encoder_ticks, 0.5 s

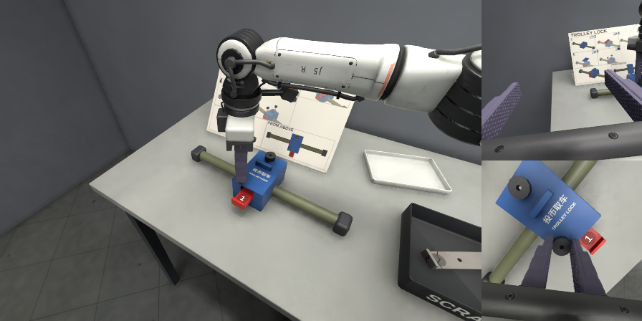R joints 98 11 -94 75 -82 89 160, 507 -22 885, 0 0 -100, -99 10 0, 27. L joints -14 42 56 114 114 -70 139, 426 414 1056, 81 -58 -7, -58 -81 3, 128. Torso joints 278. Base. Camera 153 -4 1252, 73 -3 -68, -5 -100 0
3165,2175,975,2903,1118,3066,3863,27,1886,2524,2686,3350,3341,1256,3628,128,278,0,0,2048

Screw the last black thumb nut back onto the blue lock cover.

3166,2175,972,2903,1120,3065,3931,42,1886,2524,2686,3350,3341,1255,3628,128,278,0,0,2048
